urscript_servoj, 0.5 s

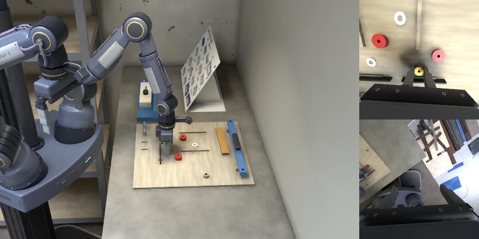R joints -19 8 3 64 -21 115 14, 380 -231 520, 0 0 -100, 0 -100 0, 110. L joints 8 37 -16 117 -26 22 30, 379 320 24, 0 0 -100, 46 -89 -1, 22. Torso joints 594. Base. Camera 1055 -919 1138, -37 74 -56, 89 45 0
servoj([-0.3347, 0.1367, 0.0529, 1.1163, -0.3646, 1.9999, 0.2529]) # right
rq_move(0) # right
servoj([0.1475, 0.6467, -0.2833, 2.0378, -0.4457, 0.3822, 0.5165]) # left
rq_move(203) # left
set_torso([0.594])
set_base([0.000, 0.000, 0.0000])

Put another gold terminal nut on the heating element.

servoj([-0.3351, 0.1357, 0.0531, 1.1173, -0.3646, 1.9999, 0.2534]) # right
servoj([0.1502, 0.5859, -0.2915, 2.0522, -0.4299, 0.4144, 0.5229]) # left
rq_move(226) # left
set_base([0.000, 0.000, -0.0002])
